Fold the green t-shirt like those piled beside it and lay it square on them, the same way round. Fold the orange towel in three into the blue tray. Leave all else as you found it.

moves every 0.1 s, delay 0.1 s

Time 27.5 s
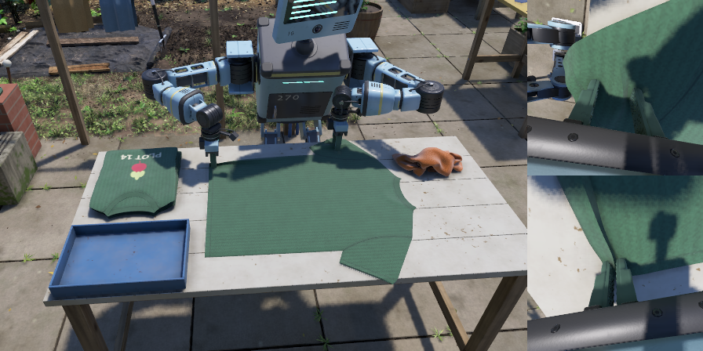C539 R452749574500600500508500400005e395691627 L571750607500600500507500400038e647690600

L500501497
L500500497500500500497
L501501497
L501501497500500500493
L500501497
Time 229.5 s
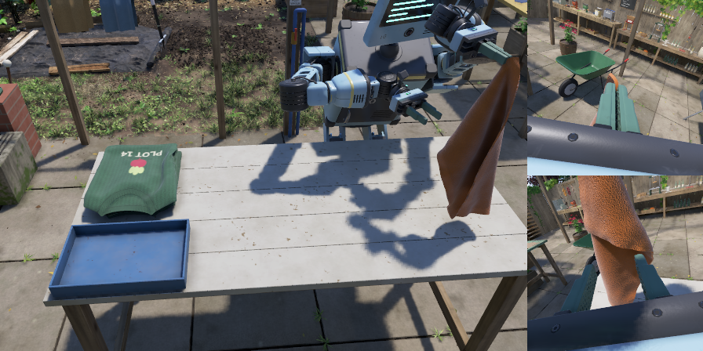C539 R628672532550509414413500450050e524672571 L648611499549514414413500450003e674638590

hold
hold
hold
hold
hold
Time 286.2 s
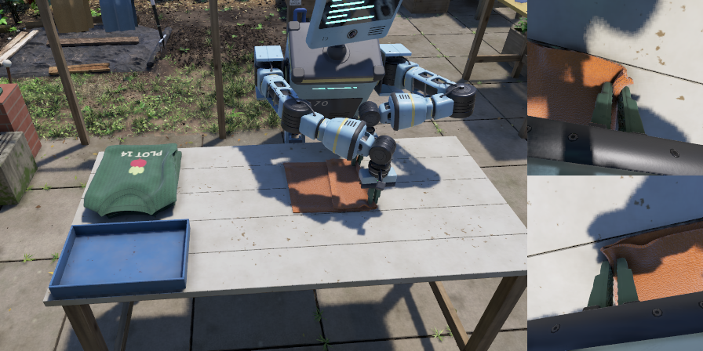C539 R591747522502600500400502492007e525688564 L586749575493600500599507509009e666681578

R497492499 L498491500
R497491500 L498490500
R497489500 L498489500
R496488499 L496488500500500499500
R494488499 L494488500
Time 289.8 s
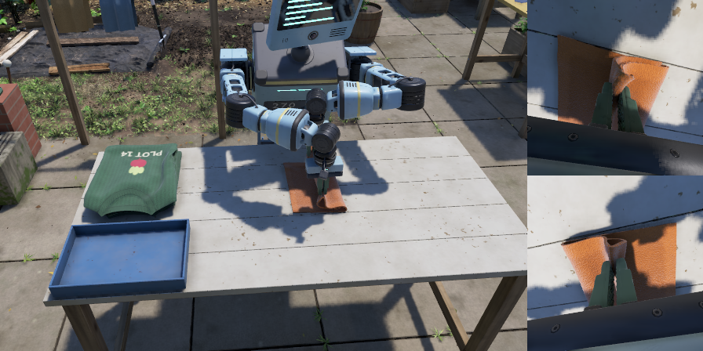C539 R547734518504600500400504492005e479679558 L543734571500600500600500509009e619671571

hold
L499500500
hold
hold
hold
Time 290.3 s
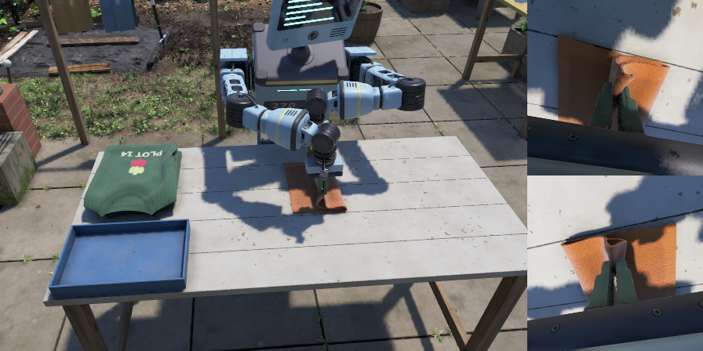C539 R547734518504600500400504492005e479679558 L543734571500600500600500509009e619671571

hold
R499500500
R497501500500500498500 L498501500500500498500
R493502499500500495500 L495502500500500497500
R490503499501500494500 L492503500500500496500
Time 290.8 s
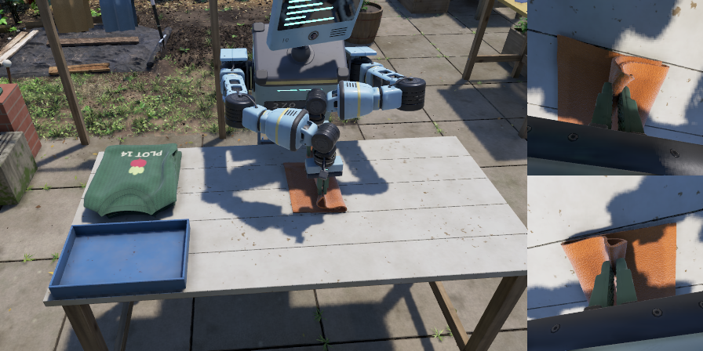C539 R547734518505600500400505492005e478679558 L543735571501600500600499509009e618671571

R489503499501500493500 L491503500501500495500
R489504499501500492500 L491503500501500494500
R488504499500500491500 L490504500500500493500
R487505499500500491500 L489505501500500493500
R487505498501500490500 L489505501501500493500
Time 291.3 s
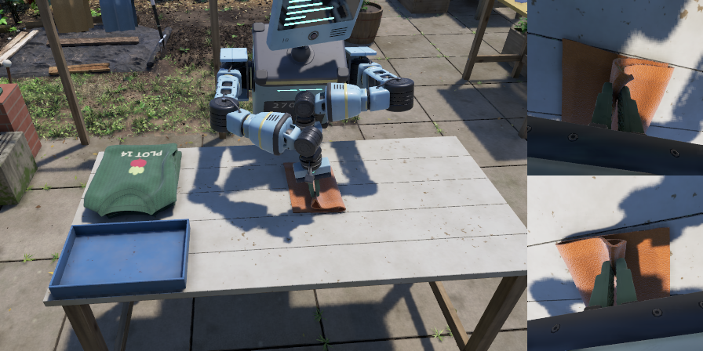C539 R540736518520598501402521492005e461684557 L537737571513599501599487508009e605670568

R487505498501500490500 L490506500501500493500
R487507499501500490500 L490507500501500493500
R489507499501500489500 L490507501501500494500
R490507499501500489500 L491508501501500494500
R490507499501500489500 L492508501500500494500
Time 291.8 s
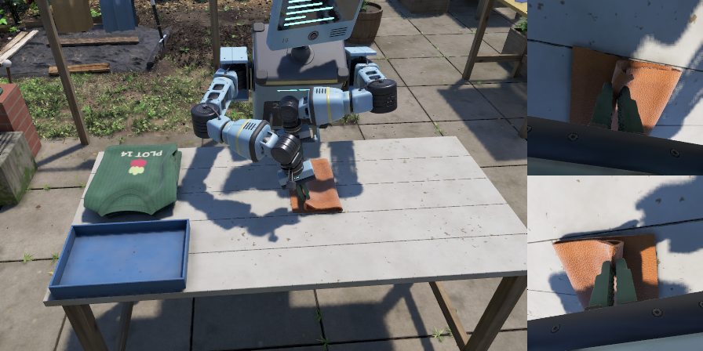C539 R534739517537593503408537492005e449690559 L532740571524597502597476508009e594671567

R491507499500500490500 L492508501500500495500
R492507499500500491500 L492508501501500495500
R493507499501500491500 L493507501501500495500
R494506499501500492500 L494506501500500496500
R495504499500500494500 L495505501500500497500
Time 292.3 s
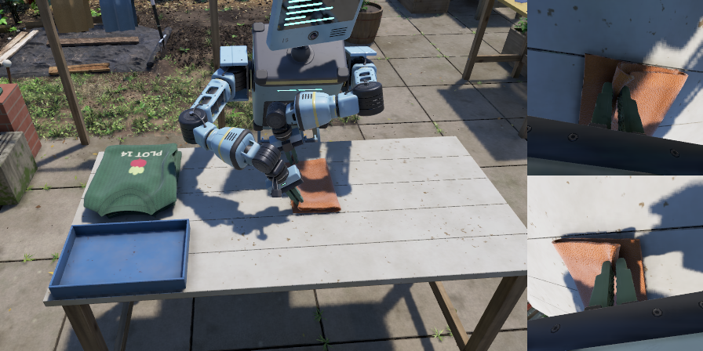C539 R529743517553584505416554493005e439698563 L528744571535594503593465508009e583673567

R497502499500500497500 L498503501
hold
hold
hold
R500500499499500500510 L500500500
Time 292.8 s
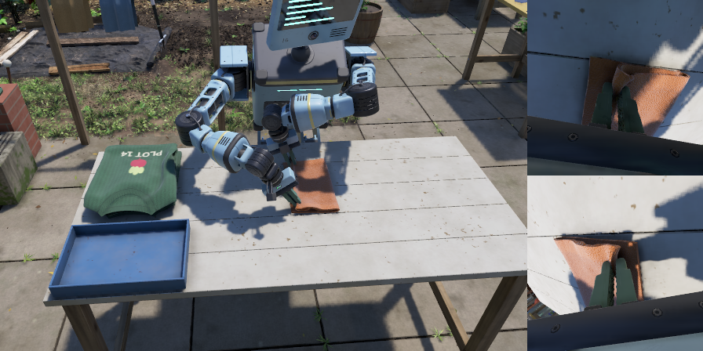C539 R528744517558581505419558493005e436700564 L526745571537593502592463508009e580674568

R500499499500500500508 L500500500501500500510
L500499501501500500508
R500499500500500500506 L500499500500500500508
hold
R499499500500500500509 L500499500
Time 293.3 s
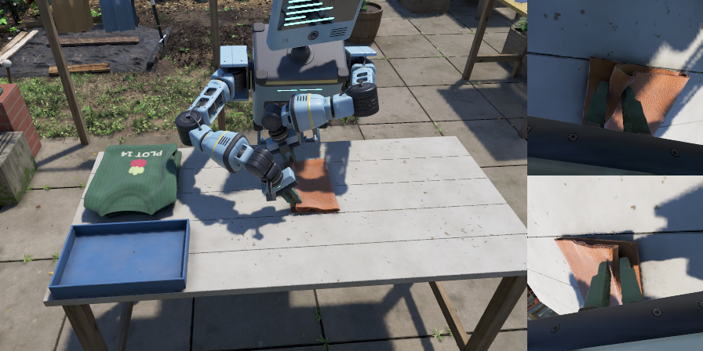C539 R527744517558581505419558493013e436700564 L526745571537593503592463508019e580674568

R497498500500500501500 L497498499500500502500
R494498499500500502510 L494498499500500503500
R494499499499500503500 L493498499500500503500
R494499499499500503500 L492498500500500503500
R493498500500500503500 L492498500499500503500
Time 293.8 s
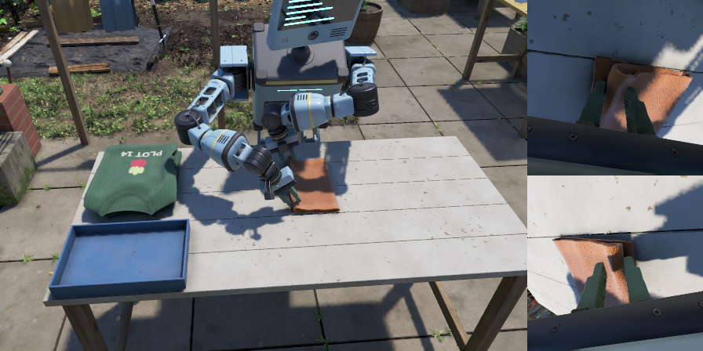C539 R525743517556583505418556493024e435699564 L524744571534594503594466508026e580674568

R494498500500500504509 L493497499499500503508
R498496501499500507500 L496494499500500503500
R502493502499500510507 L500492499500500504510
R504491502499500511500 L501491499500500504500
R504491502500500511507 L501491499499500504506
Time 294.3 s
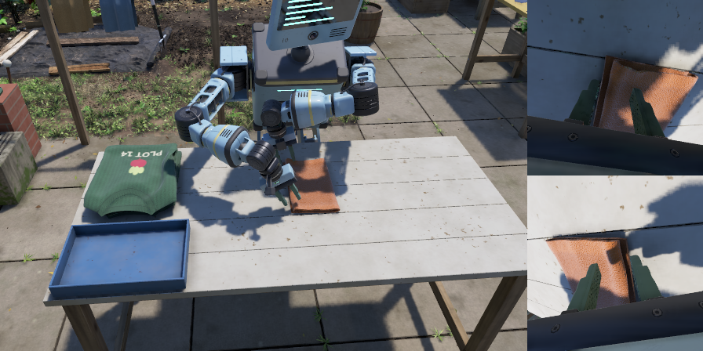C539 R523741517546589504412547492040e437694563 L521741570528596502596472508041e582673568

R503491502499500511500 L501491499499500504500
R503491502499500511507 L501491499500500504507e508492501
R503491503499500512500e518482495 L500491499500500504500e507492501
R503491502499500511500e518482496 L501491499500500504500e508496500
R502493501499500506500
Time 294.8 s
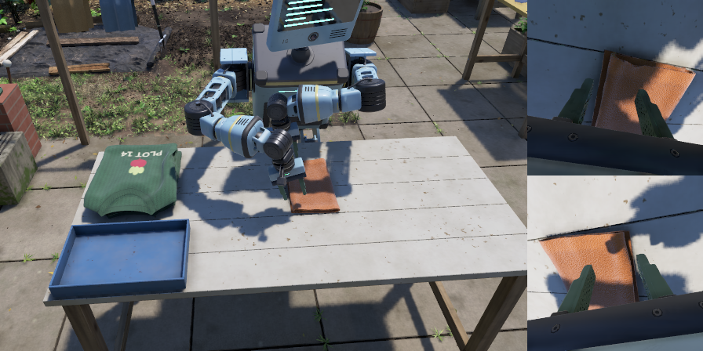C539 R525736518526596502404526492054e446686560 L522736570521598501597479508054e586670568

L500500500
hold
hold
hold
hold
R501501500
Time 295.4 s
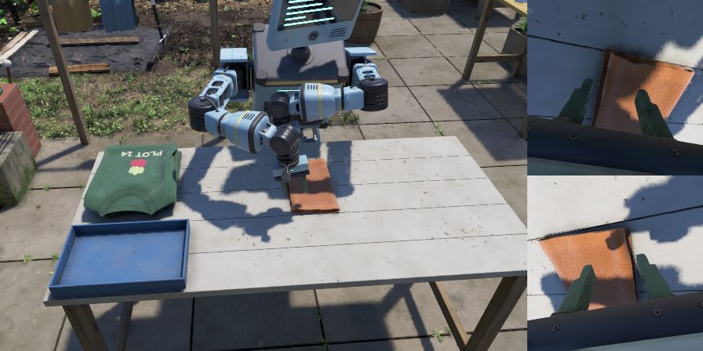C539 R526734519521598501403521492054e449683559 L522735569519598502598481508054e588670568

hold
hold
hold
R501503500500500501500 L500503500
R501507500 L500507500
R501509500 L501510499
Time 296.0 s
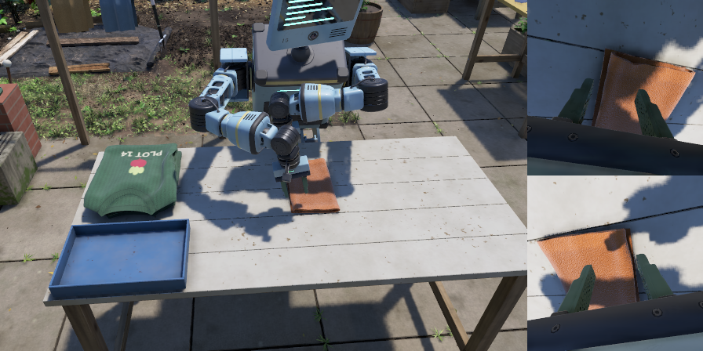C539 R526736519520598501402520492054e449683559 L522736570519598502598481508054e588670568

R501510500500500501500 L501511499500500501500
R501512500 L501511499
R501513500500500501500 L501512499
R500513500500500501500 L500513499500500501500
R501512500500500501500 L500513499
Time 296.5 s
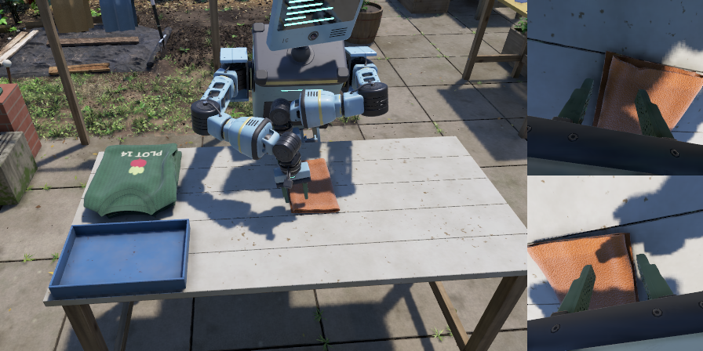C539 R527742519519598501402519492054e450686559 L522742569518598502598482508054e588674567

R501511500500500501500 L501512500
R501511500500500501500 L501511500499500501500
R501510500500500501500 L500509499
R501508500500500501500 L500507499
R500504500 L500505500
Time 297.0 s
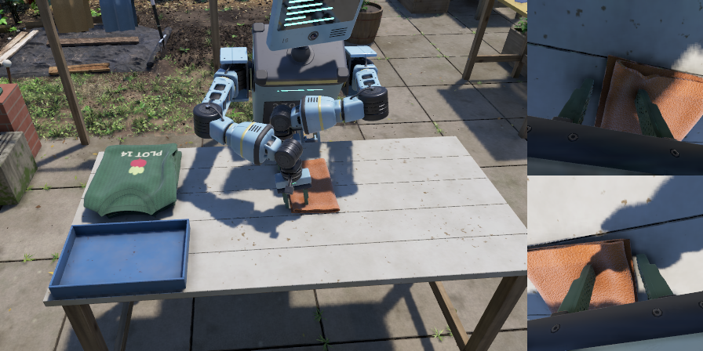C539 R527748519517599502402517492054e452689558 L523748569516599501598484508054e589677566

hold
hold
R501502500500500500496 L501501500501500500495
R502502500500500499491 L502502500501500499491
R503502501 L502502500500500499500
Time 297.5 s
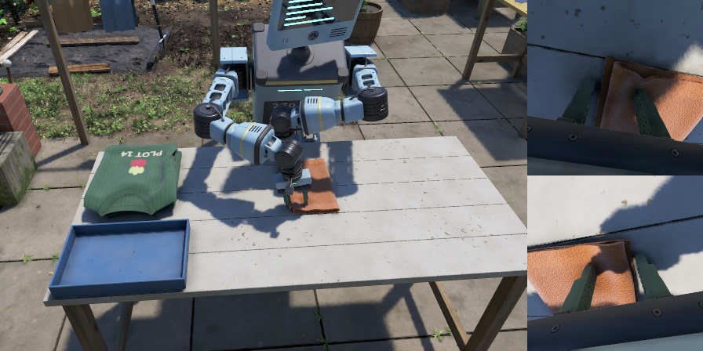C539 R528748519517599501402517492046e452689558 L523749569517599502598483508046e589678566

R502502501500500498495 L502502500500500498495
R503502501 L503502500
R502502500501500498496 L503502500500500498496
R503502500501500498500 L504501500500500498500
R502502500501500498496 L503501500500500498496
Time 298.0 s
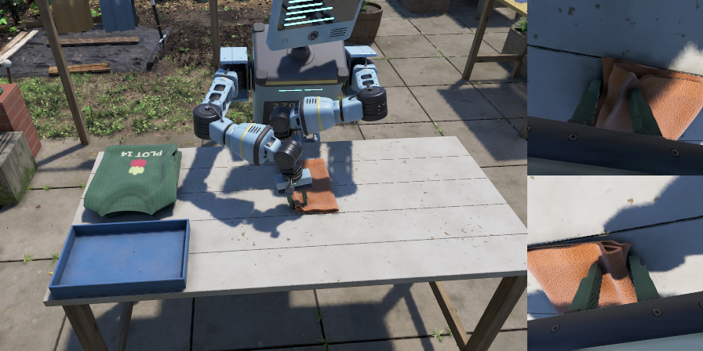C539 R529748519521598502403521492036e452690559 L524749569521598501598479508037e588677566

R503502501500500498500 L503502500501500497500
R502502501500500497496 L503502500501500497495
R502502500501500497500 L503502500500500497500
R502502500501500497495 L503502500500500497496
R503502500500500496500 L503502500501500496500
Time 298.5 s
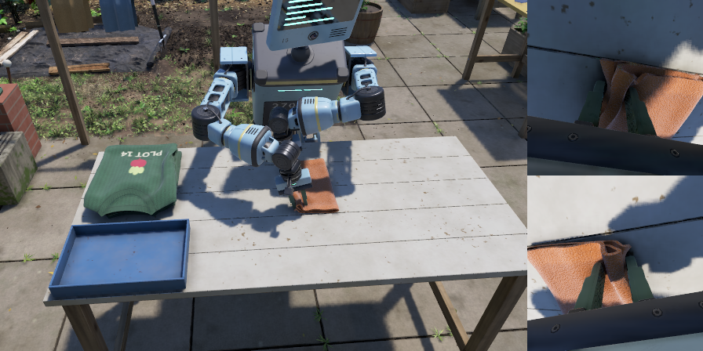C539 R530748519526597502404526492024e450691559 L526749569526597502596474508024e586677566

R502502500500500496496 L503502500501500495495
R502502500501500495500 L503502500500500495500
R503502500501500495494 L503502500500500496495
R503502501 L504502500500500497500
R503501501 L504501500
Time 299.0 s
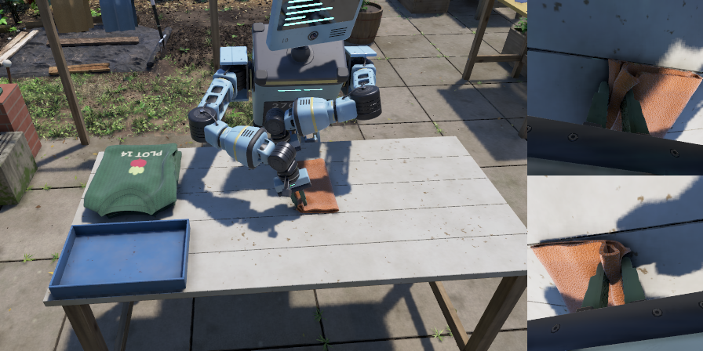C539 R531748519534594503406534492017e448694560 L527749569533594502594467508016e583677567

hold
hold
R501502500500500500492 L501501500501500500492
hold
L501502500500500500500
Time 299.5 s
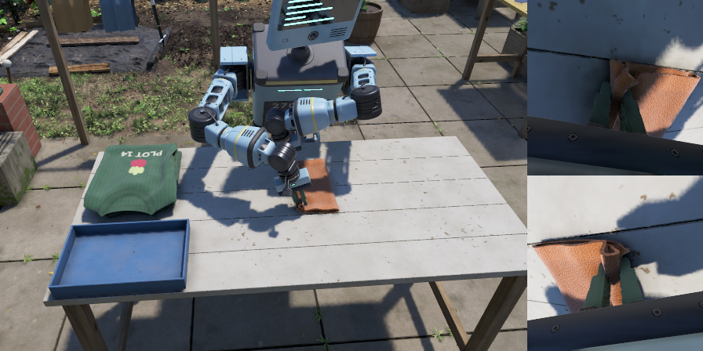C539 R532748519534594502406534492013e448694560 L527749569534594503594466508012e583677567

R501502500500500500493 L501502500500500500494
R501502500500500500493 L501501500500500500494
R501502500501500500494 L501501499500500500495
R501502500501500500494 L501502499500500500495
R501502500500500500494 L501502500500500500495
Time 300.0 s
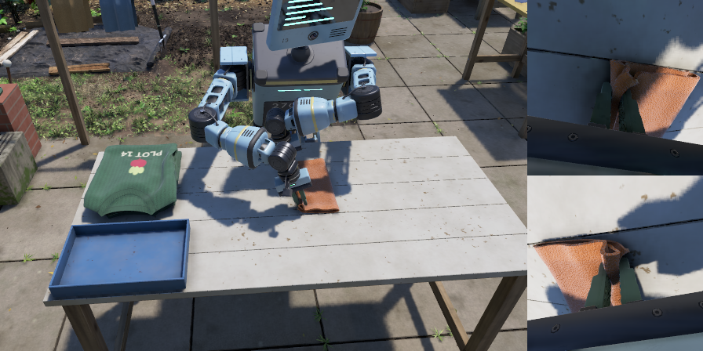C539 R532748519534594503406534493011e448694560 L527748569534594503594466508011e583677567

hold
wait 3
L499501499500500502513
R500503500 L497500499500500504523
L496500499500500507500
L494501500500500509511
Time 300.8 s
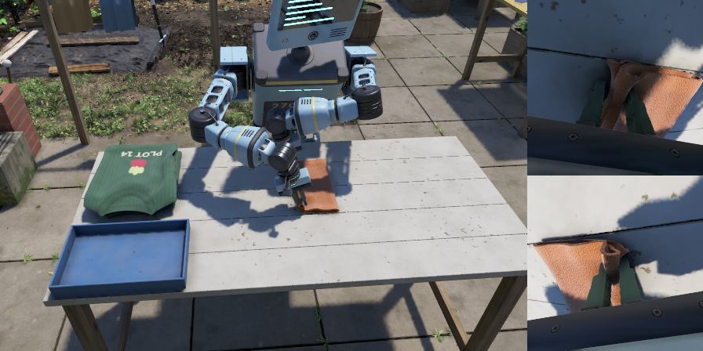C539 R532747519534594503406535492011e448694560 L527748569531595502595469508033e584677567

L494500500499500508500
L494500499499500506510
L494500499500500505500
L495499499500500504500
L497493499500500503500
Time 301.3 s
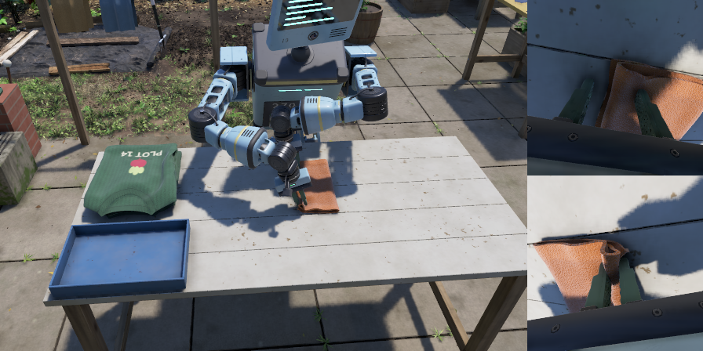C539 R532748519535594503407535492011e448694560 L524748569519598501598481508054e589678566

L498486500e501489501
L499482500
L499482500
L500483500
L499483500499497500500
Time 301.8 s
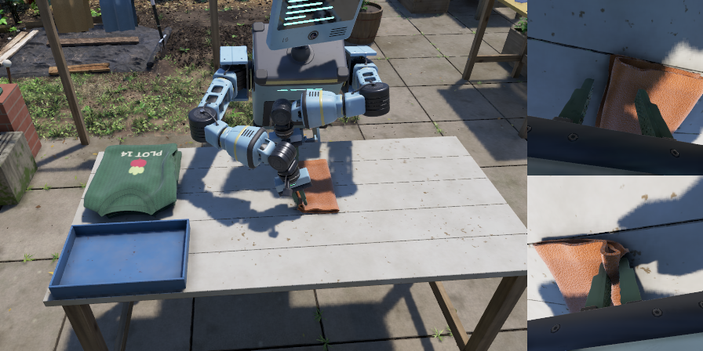C539 R532748519535594503407535492011e448694560 L522741569516599501598484508054e590673567

L500490499497481499500
L500497500495464499500
L500500500494456500500
L500500500493455500500e497489503
L500501499493455499500
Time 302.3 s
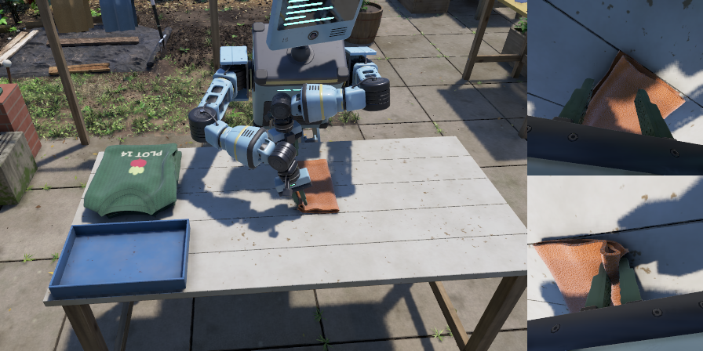C539 R532748519535594503407535492011e448694560 L522736569516599501584486552054e589669568

L500500500493455500500
L500500500493455500500
L500500500494455500500e499490503
L500501500494455500500
L500500499493455499500
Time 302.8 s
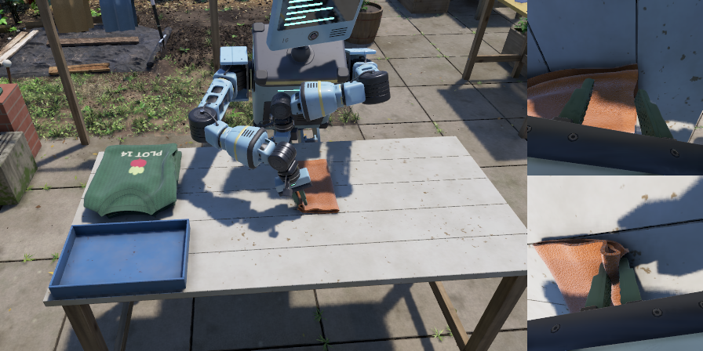C539 R532748519535594503406535492011e448694560 L522737569516599501515496599054e588664569

L500500500493455499500
L500500499493455500500e496487505
L500500500493455500500
L500500500493455500500
L500501500494455500500
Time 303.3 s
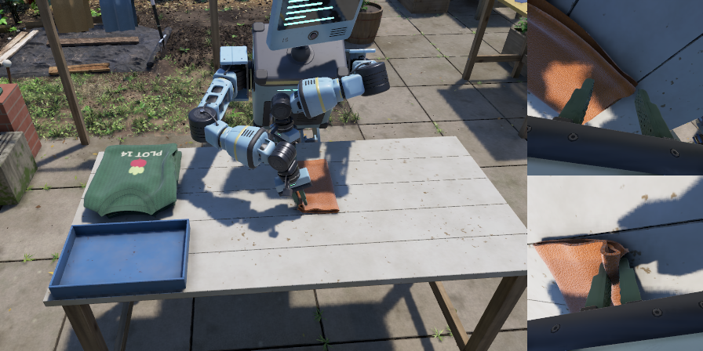C539 R532748519535594503407535492011e448694560 L522736569517599501435510575054e586657572

L501500499494455499500e495486507
L500500500493455499500
L500500500493458500500
L500501500496474500500
hold
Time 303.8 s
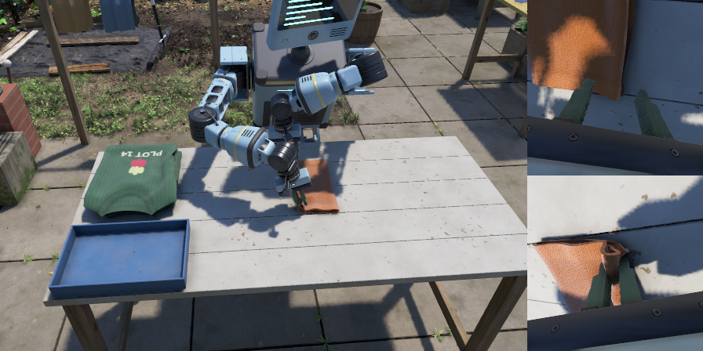C539 R532748519535594503407535492011e448694560 L522737569517599501401517500054e583650575

hold
hold
L501503500
L502506500
L502508499
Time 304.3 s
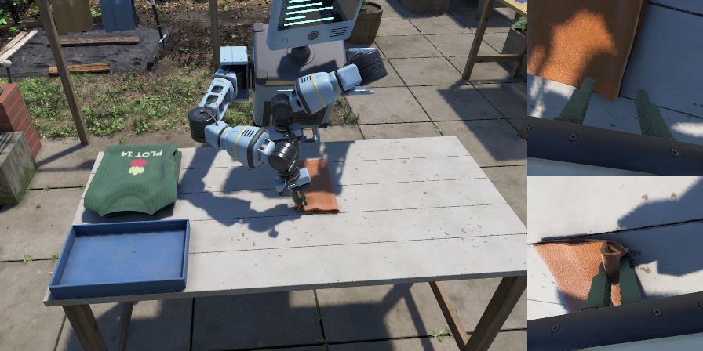C539 R532748519535594503407535492011e448694560 L522737569517599501402517492054e583650575

L502510499
L503511500
L503511500
L503512499
L503512499
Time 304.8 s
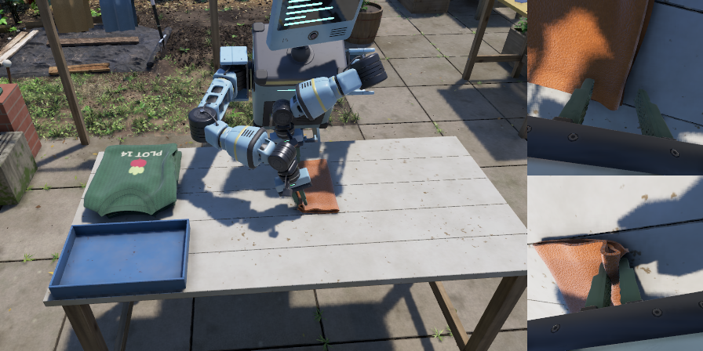C539 R532748519535594503407535492011e448694560 L524743569517599501402517492054e583653574

L502511500
L502510500
L502509499
L502507499500500500496
L502504500
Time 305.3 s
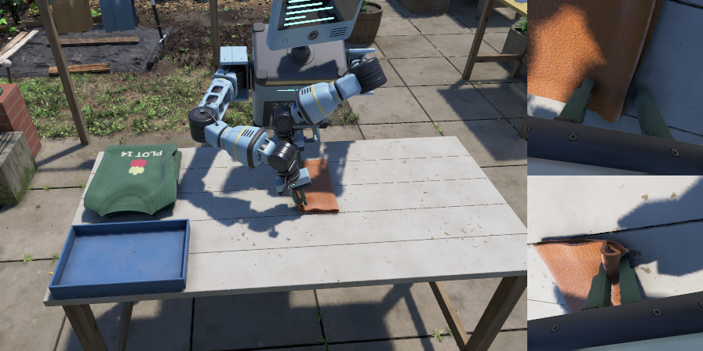C539 R532748519535594503407535492011e448694560 L525749569517599501402517492052e583656573

L502503500500500499496
L503503500501500498500
L503503500501500498494
L504503500500500498500
L504503500500500498495
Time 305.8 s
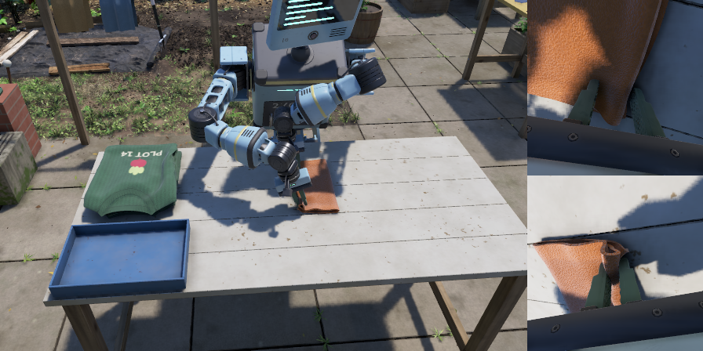C539 R532748519535594503407535492011e448694560 L526749569519598502402519492041e582656573

L504503500500500497500
L504503500500500497495
L505503500500500497500
L504503500501500497496
L504503500501500496500
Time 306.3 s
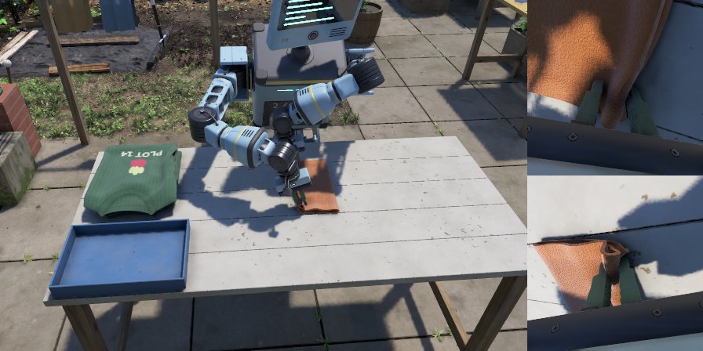C539 R532748519535594503407535492011e448694560 L528749569524597502403524492029e581656573

L504503500500500496495
L505503500500500496500
L504503500501500496500e497506498
Le504515493
L503503500e509522490
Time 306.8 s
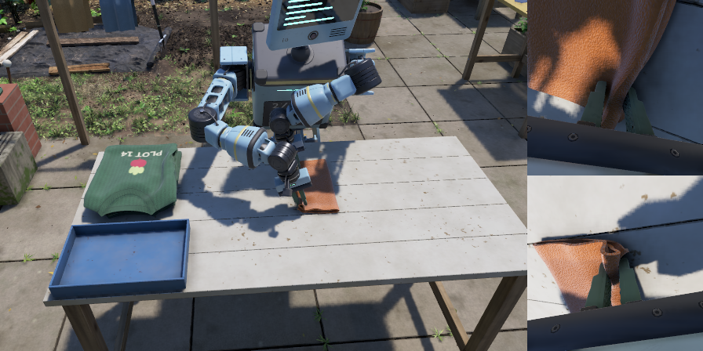C539 R532748519535594503407535492011e448694560 L528748569530595503405530492024e579657573

L503503500500500499500e511524490
Le511524491
L502503500500500499496e508525492
L503503500500500497500e501519495
L503502500501500496494e497510498
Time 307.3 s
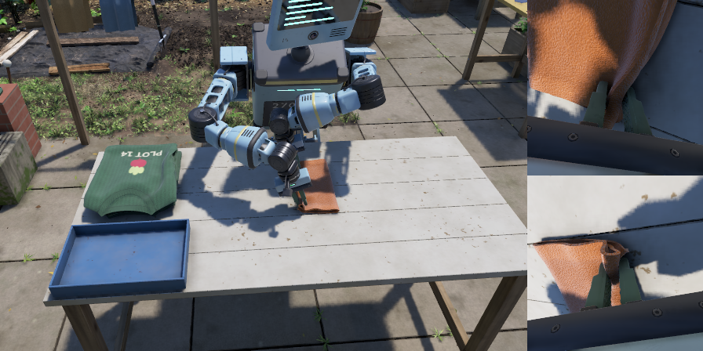C539 R532748519535594503407535492011e448694560 L529749569531595502405531492021e584668568

L503502500e499505499
L503502500500500499500e501504499
Le500500500
hold
L501502500500500500496
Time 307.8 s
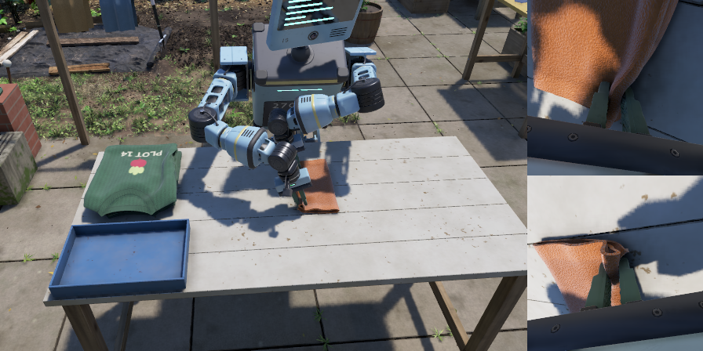C539 R532748519535594503407535492011e448694560 L530749569534594503406534492017e584671568

L502502500500500500490
L502501499500500500492
L502502499500500500497
hold
L501502499500500500494
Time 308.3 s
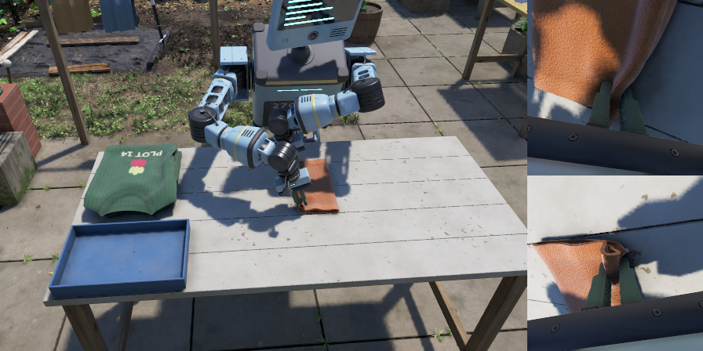C539 R532748519535594503407535492011e448694560 L530749569534594503406534492013e584670568

hold
hold
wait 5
R502498500500500501500 L502498500
R503495500500500502500 L504494500500500501500
R504492500500500502500 L505492500
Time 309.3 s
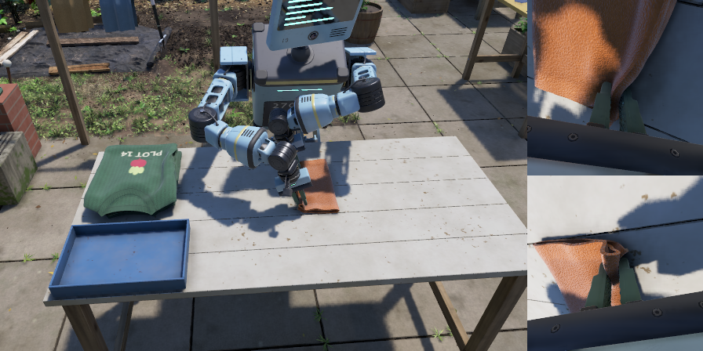C539 R532747519534594503406534492011e448693559 L530748569534594503406534492011e584670568

R504490500 L504491500500500501500
R503489500500500501500 L504489500500500502500
R503488500500500502500 L504488500500500502500
R505487500500500502500 L504487500
R505487500500500502500 L504486500500500501500
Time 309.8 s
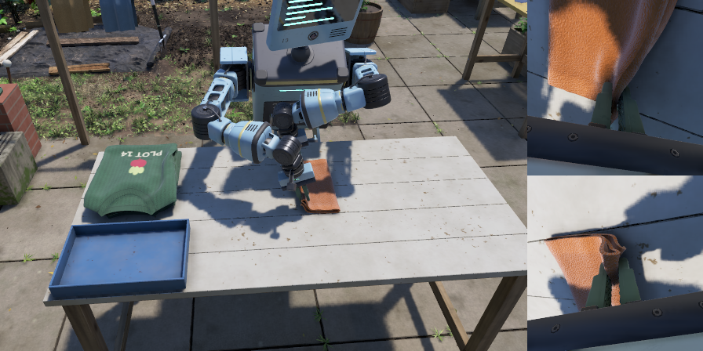C539 R534742519531595503405531492010e451690559 L532743569531595503405531492010e589667568

R504486500 L504486500500500502500
R505485500500500501500 L505486500
R505485500500500502500 L505485500500500501500
R505484500 L505484499500500501500
R505482499500500501500 L507483499500500501500
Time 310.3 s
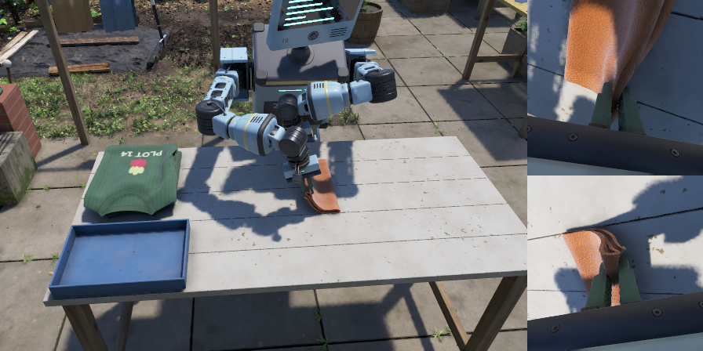C539 R537734519528596503404528492010e455685558 L535735569528596502404528492010e594662569

R506482498500501501500 L507482499500501501500
R506480498500502502500 L508480498500502502500
R507479497500502502500 L510479497500503502495
R506479495499503501500 L511479495500503501500
R505479495499504501500 L510479495500503500500
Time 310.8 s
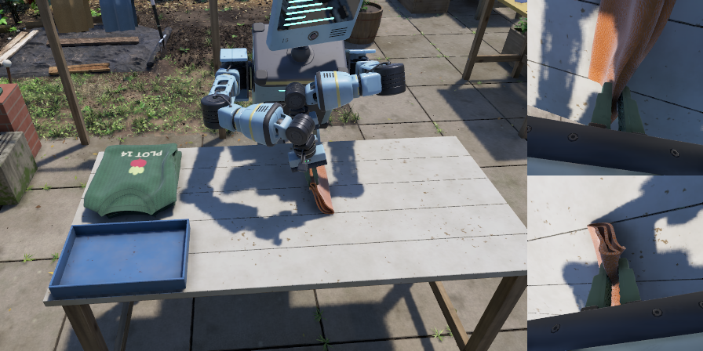C539 R540723518525597502403525494010e461679558 L539724568525597502403526495009e601658572

R503481494500504501500 L509481494500504500500
R502482494500504500500 L508482493499505501500
R500485493500505500500 L507485492500505500500
R497487492500506500500 L506488491500506499500
R495490490500508499500 L506489489500508499500
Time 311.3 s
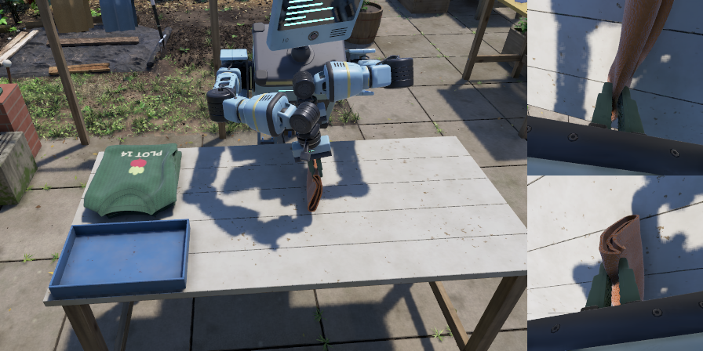C539 R542713515524597499403524502010e465673558 L544714564525597500403525502009e607654574

R494490488500509499500 L507489487499509499500
R492490487500511498500e496492502 L509490485499511498500
R491491487499512498500 L511491483500513497500
R490492486499514497500 L512492480499514497500
R490493485499515497500 L513492478499515497500
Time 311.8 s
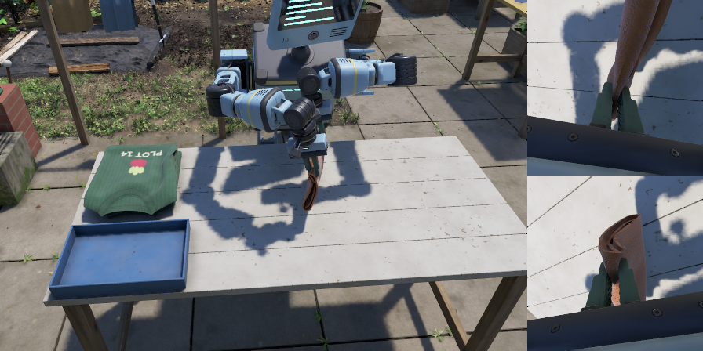C539 R538707508527596494406527519010e464670559 L549708557527596495406527520009e609653575

R489492484499516497500 L513492476498516496500
R490493485499516496500 L513493474498516496500
R489493485498516496500 L513493473498516496500
R489494486498516497500 L513494473497516496500
R491495486498516497500 L512494472497516496500e506498503
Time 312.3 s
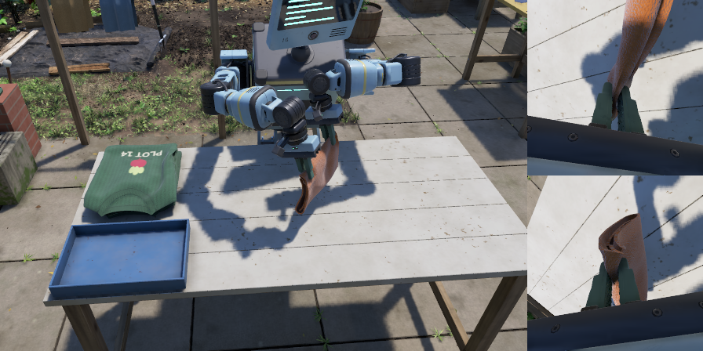C539 R532703500530594484418534545010e460668560 L556704543530594484418534545009e613653575

R492495487497515497500 L511494471497516497500
R492495487497514497500 L510494472497515497500
R492495488498513497500 L509496473497514497500
R493496488498513498500 L508496473497513497500
R494495488497512498500 L508496473497512498500
